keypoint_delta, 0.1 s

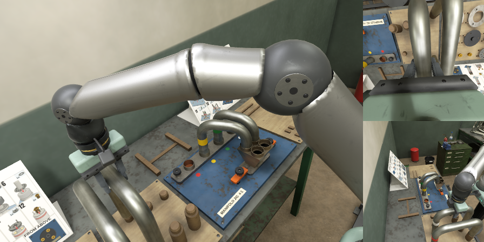R -233 408 352, 0 100 0, -74 0 -68, 38. Base. Camera 675, -10 58 81, 99 16 0

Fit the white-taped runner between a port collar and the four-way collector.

R508495504493500493508500507 B500500500
